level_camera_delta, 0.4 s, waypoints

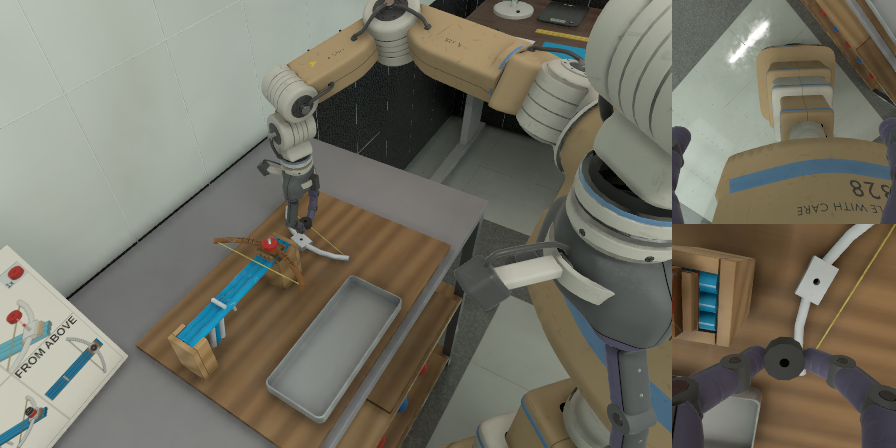R -101 717 720, 1 100 0, 43 0 90, 21, tips 0 -19 145, 0 19 145. L 139 331 176, 0 100 0, -27 0 96, 126, tips 0 75 146, 0 -74 147. Base. Camera 848, -4 71 70, 100 5 0

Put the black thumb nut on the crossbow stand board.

R569561559500588500485t500520491i500471486 L500500499500500500500 B500500500
